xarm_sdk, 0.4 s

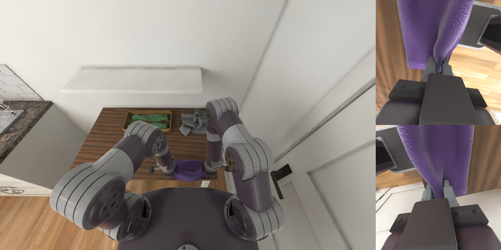R 299 -114 27, 11 4 -99, 99 0 11, 28. L 291 93 27, 9 -4 -99, -100 1 -9, 19. Base. Head 0 52. Camera 17 0 844, 61 0 -79, 0 -100 0
right.set_servo_cartesian([299.2, -114.2, 27.0, 173.8, -2.0, 90.3])
right.set_gripper_position(251)
left.set_servo_cartesian([291.4, 93.0, 26.7, -174.6, -2.3, -90.9])
left.set_gripper_position(169)
base.move(0.0, 0.0, 0.0)
head.move(0.0, 52.1)

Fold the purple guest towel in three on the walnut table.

right.set_servo_cartesian([292.9, -114.3, 26.1, 173.8, -2.0, 90.2])
right.set_gripper_position(127)
left.set_servo_cartesian([284.4, 92.8, 25.7, -174.7, -2.3, -90.9])
left.set_gripper_position(86)
base.move(0.3, -0.1, 0.0)
